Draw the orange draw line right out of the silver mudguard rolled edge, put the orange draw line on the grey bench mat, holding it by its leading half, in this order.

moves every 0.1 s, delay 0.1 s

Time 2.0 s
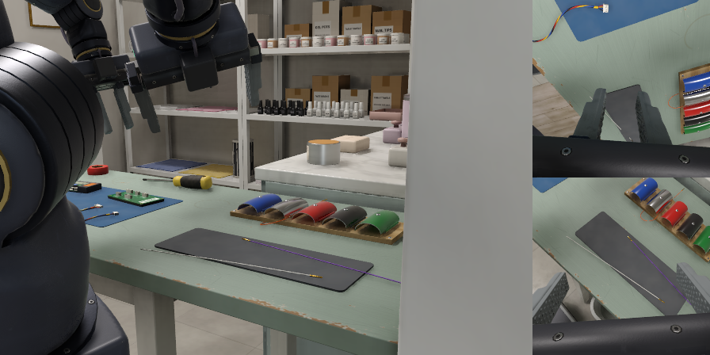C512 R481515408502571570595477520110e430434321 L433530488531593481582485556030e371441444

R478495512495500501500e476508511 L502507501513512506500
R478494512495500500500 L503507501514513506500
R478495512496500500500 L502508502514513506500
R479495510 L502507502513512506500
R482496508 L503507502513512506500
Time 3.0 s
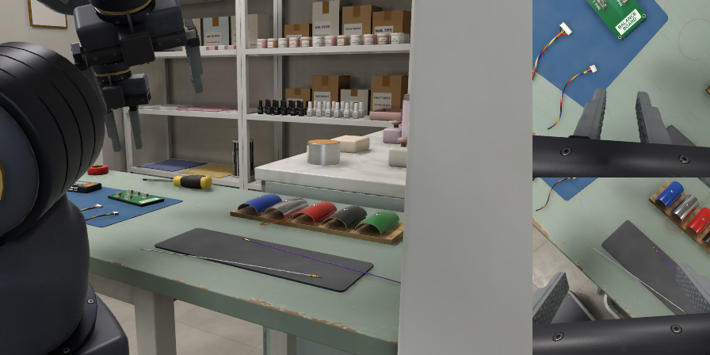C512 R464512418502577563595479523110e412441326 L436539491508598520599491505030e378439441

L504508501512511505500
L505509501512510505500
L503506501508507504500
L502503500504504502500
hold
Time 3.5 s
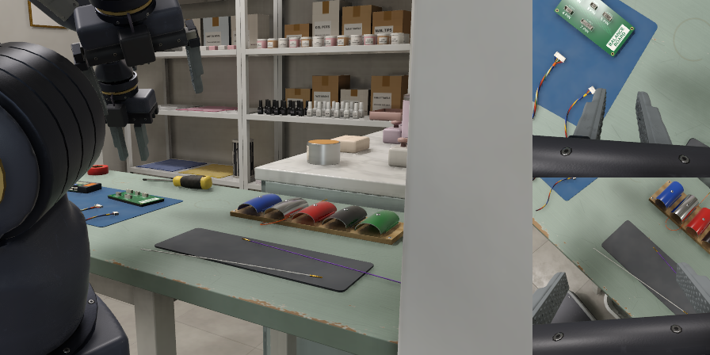C512 R464512418502577563595479523110e412441326 L438543492505593537599500487030e384438440

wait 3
R500499498 L500498498
hold
R500499498 L500498498
hold
hold
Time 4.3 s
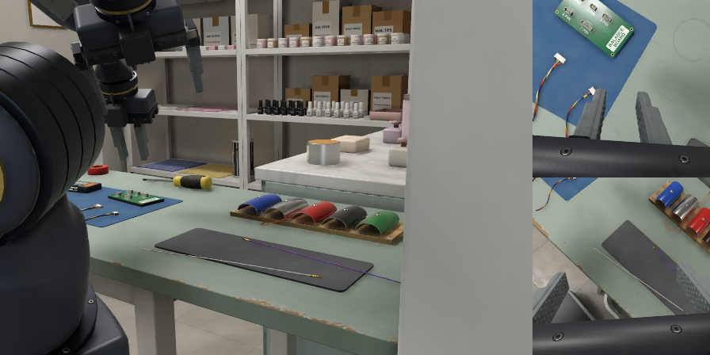C512 R464511417502577563595479523110e412441325 L438543492505593537599500487030e384438439

hold
B501497495
B505491481
B509483463
B512476448
B514471439
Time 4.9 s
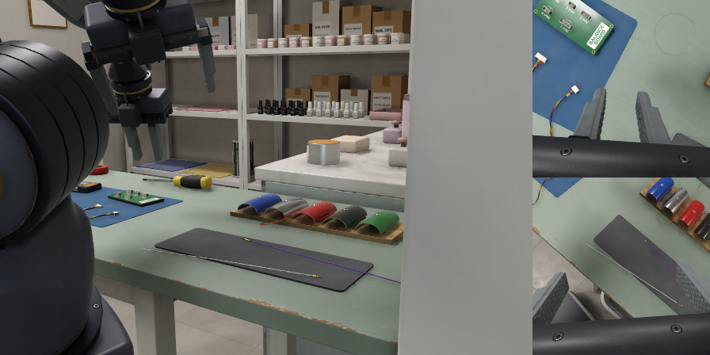C512 R470511413506577563596479517110e415441324 L449543490507593537598500482030e393438440

B514471439
B512474446
R497499500500500500500 B510480456
R498499499 L498499499 B506489475
hold
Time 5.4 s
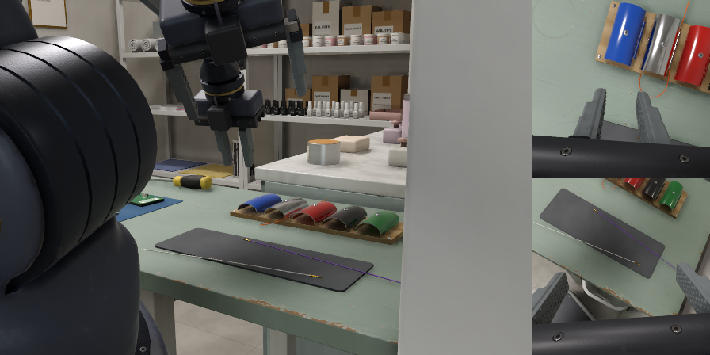C512 R496511395518577561598480498110e423441319 L490543474514593535593501462030e425438437

hold
hold
hold
hold
hold
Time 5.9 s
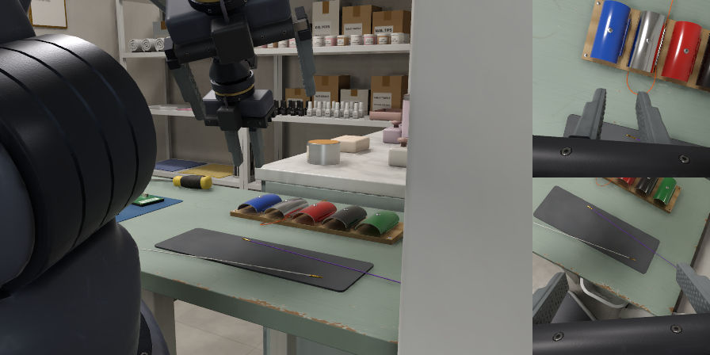C512 R497511394519577560598479496110e423441319 L493543473515593534592500461030e427438436

hold
L501507500495500502486
L503515501490500504500
L504519502487500506500
L505519500485500507500
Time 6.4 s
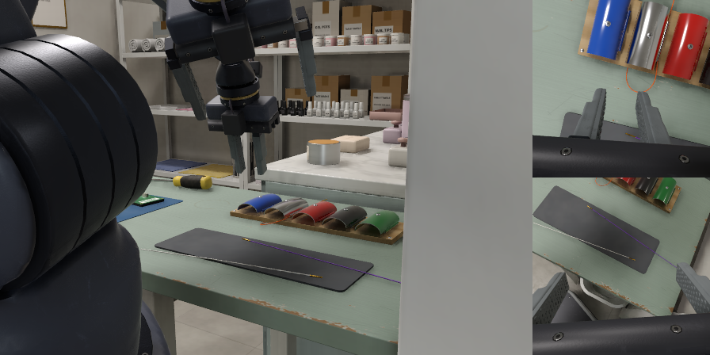C512 R497511394519577561598479496110e423441319 L494547473511596526592500461030e429440439

L505518499484500506500
L504517500486500505500
L503516501490500504500
L504514501494500503500
L503509501497500501500
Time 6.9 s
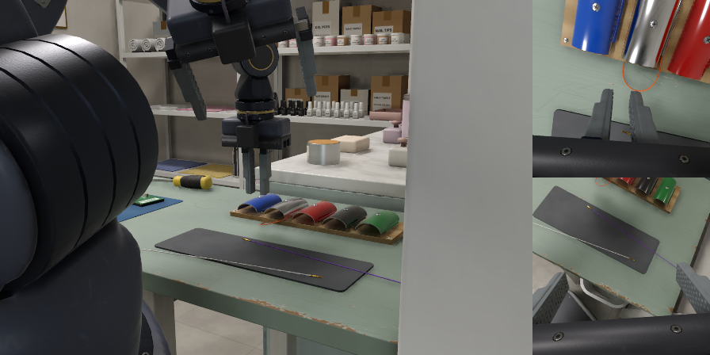C512 R497511394519577560598479496110e423441319 L496557474501600502592500461016e437450450

L500502500499500500500
hold
hold
L500506501500500500497
L501513503
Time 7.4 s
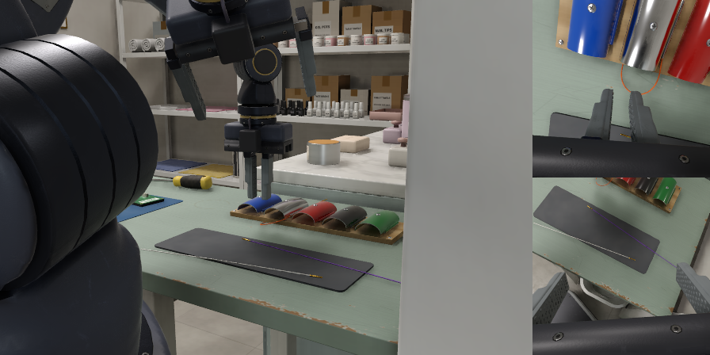C512 R497511394519577560598479496110e423441319 L497559474500600500592500461016e439452452

L501518503
L501518502
L500517502
L500514501
L500511500
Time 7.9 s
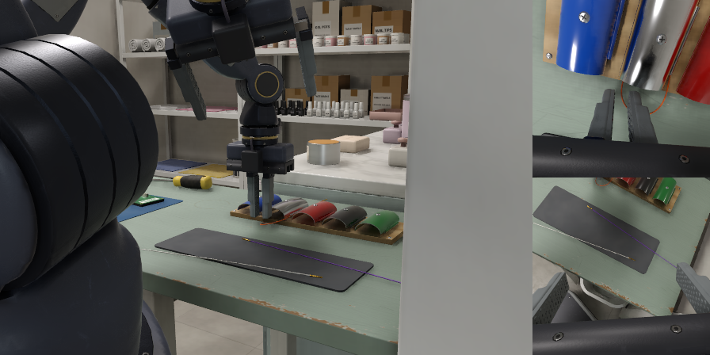C512 R497511394519577560598479496110e423441319 L497568476500600500592500461013e443457455

L500508500
L500504500
hold
hold
L500500499500499500487
hold
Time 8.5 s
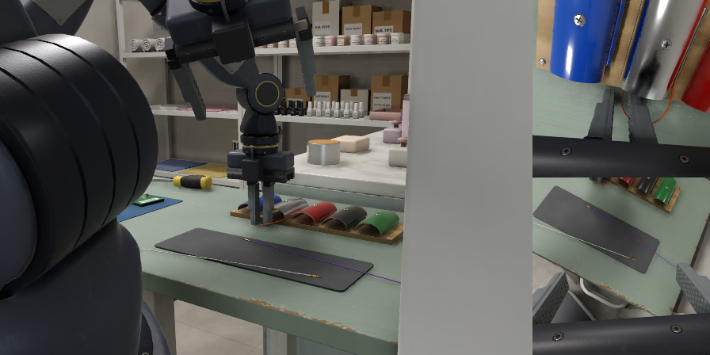C512 R497511394519577560598479496110e423441319 L497571476500600500592500461013e444459456

hold
hold
L499500499
hold
L497500497500503500500
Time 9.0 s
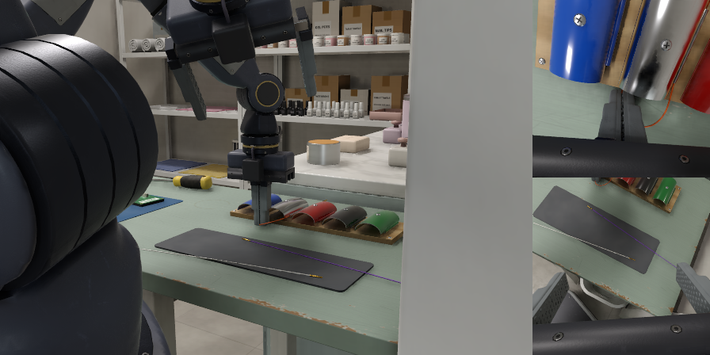C512 R497511394519577560598479496110e423441319 L498571476500600500592500462000e444459456

L494499492500509500500
L492499488500512500500
L489500484499511501500
L490500482498504502500
L493500481497492503500
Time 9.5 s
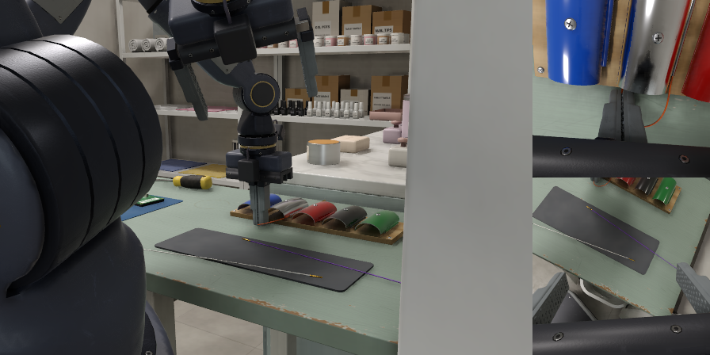C512 R498511394519578560598480496110e423442319 L497571476503600503586499449000e442457456

L497500480496484503500
L499500479495481503500
L501500479495480503500
L503500478495480503500
L504500478495481502500
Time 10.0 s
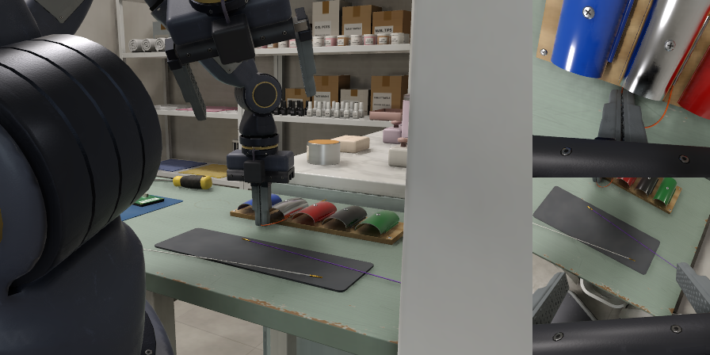C512 R497511394519578560598479496110e422442318 L498571476502600504597499474001e446456452

L506500477495481501500e507503498
L508500476495480501500
L510500475494480500500
L512500475494480499500
L514500474494481499500
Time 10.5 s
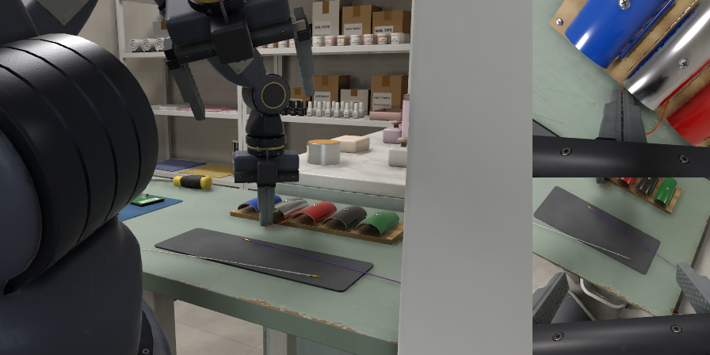C512 R497511394519577560598479496110e423442318 L500571475499600505599500511000e450457449

hold
L509500476494505498500
L506500477494516498500
L503500478494521498500
L500500479494522499500
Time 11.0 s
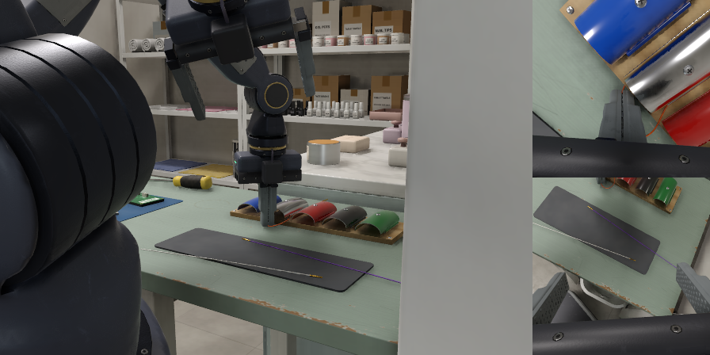C512 R497511394519577560598479496110e423441319 L500571475498600505598501518000e451457448

L497500480494523499500
L495500481495522500500
L493500481495522500500
L492500482495522501500
L490500483494522502500
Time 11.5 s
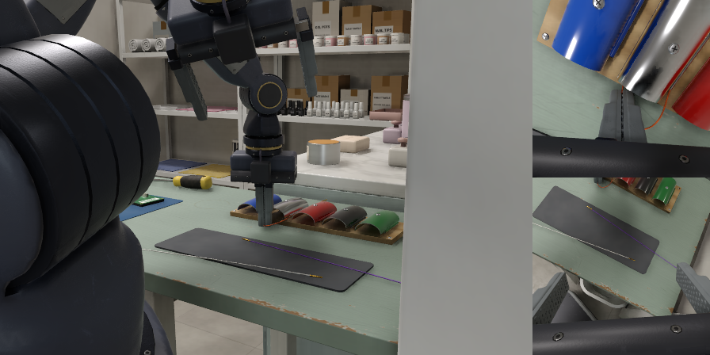C512 R498511394519577560598479496110e423442318 L499571475501600505598500481000e447456451

L488500483495521502500
L486500484495521503500
L486500484495517504500
L487500483495509504500
hold
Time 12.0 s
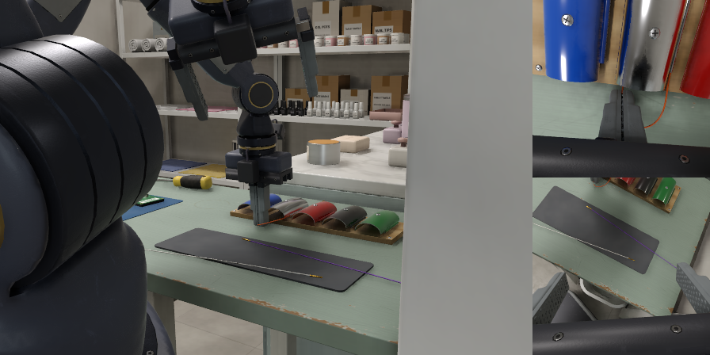C512 R498511394519577560598480496110e422442318 L497571476504600504585499448000e442456454

hold
hold
hold
hold
hold
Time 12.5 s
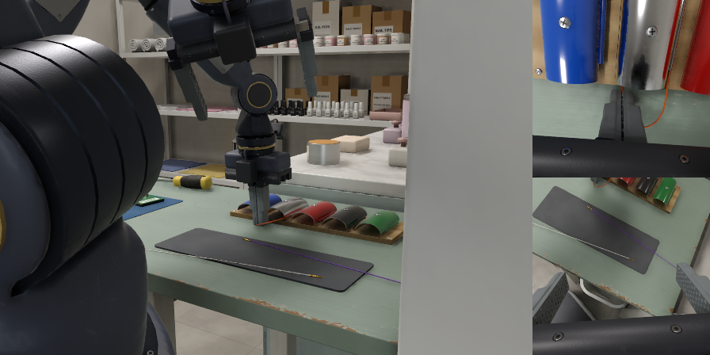C512 R498511394519577560598479496110e422442318 L497571476504600504584499446000e442456455

hold
hold
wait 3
L485500485495509505500
L483500488496517505500
L481500490496520506500
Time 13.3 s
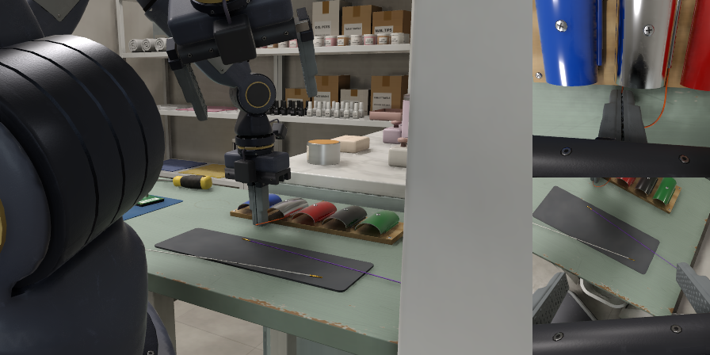C512 R498511394519577560598479496110e422442318 L497571476505600504579498439000e441456455

L480500491496520506500
L480500492496521506500
L479500494496521506500e490506511
L478500495497520506500e490506511
L477500496497520506500
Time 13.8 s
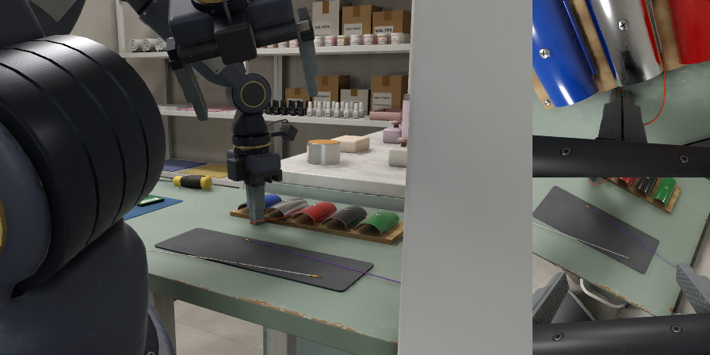C512 R498511394519577560598480496110e422442318 L495571477506600503552499415000e437458459

L476500497497520507500
L474500498498521507500
L473500499498520507500
L472500500498517508500
L475500498498504508500
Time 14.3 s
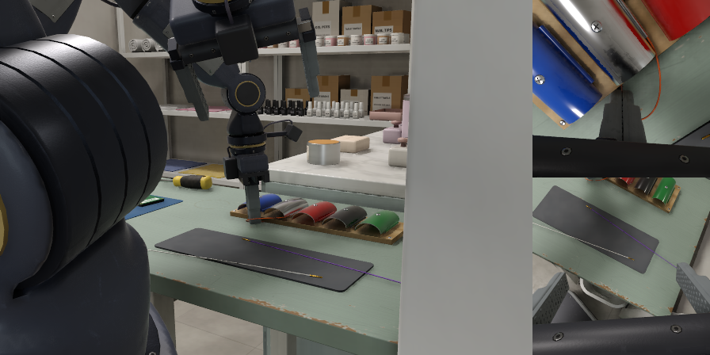C512 R498511393519577560598480496110e422442318 L494571479507600501518500402000e433460462

L477500495498489508500
L480500492498482508500
L481500490498480508500
L483500488497480508500
L484500487497480507500
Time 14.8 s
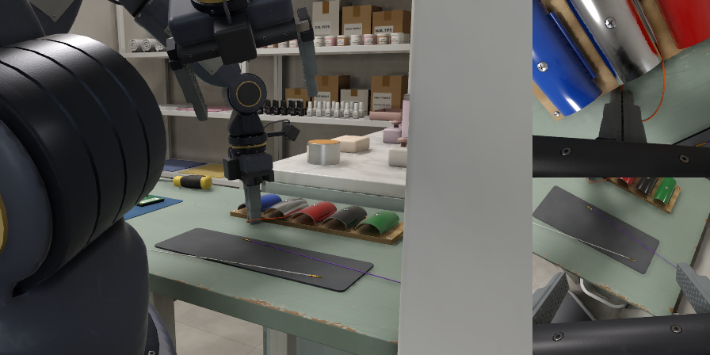C512 R498511394519577560598480496110e422442318 L495571478506600502540500408000e434459461

L486500486497480507500
L487500485497480507500
L489500483496480506500
L490500482496480505500
L492500480496480505500
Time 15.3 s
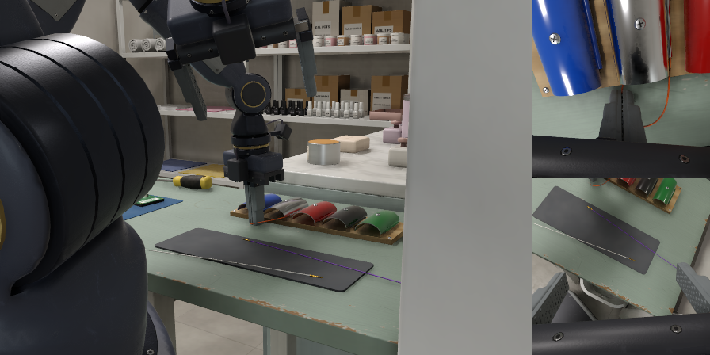C512 R497511394519577560598479496110e422442318 L495571477505600503571499429000e438457458

L493500479496480505500
L495500478495480505500
L497500478495481504500
L499500478494481504500e508504499
L501500478494481503500
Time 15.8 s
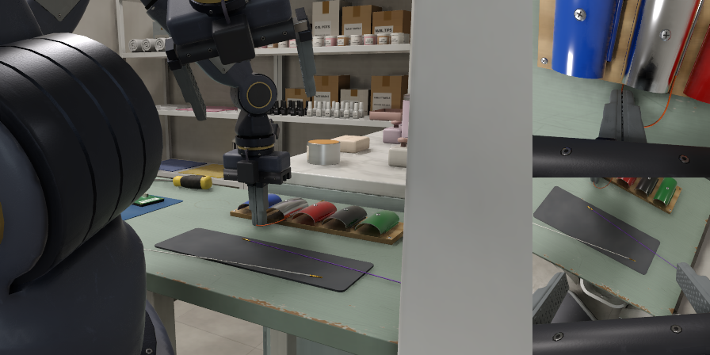C512 R497511394519577560598479496110e422442318 L497571476503600505592499460000e443456454

L503500478494480503500
L504500477495481502500
L506500477495481501500
L508500476494481501500
L510500476494480501500
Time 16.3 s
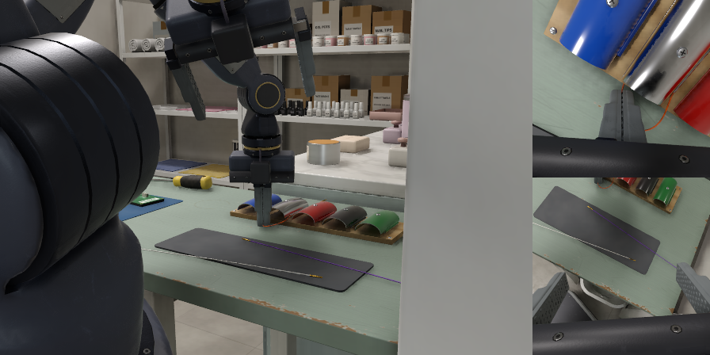C512 R497511394519577560598479496110e423441318 L499571475501600505600499496000e447456451

L511500475494480500500
L512500475494481499500
L512500474494483499500
L509500475494497499500
L505500476494512499500
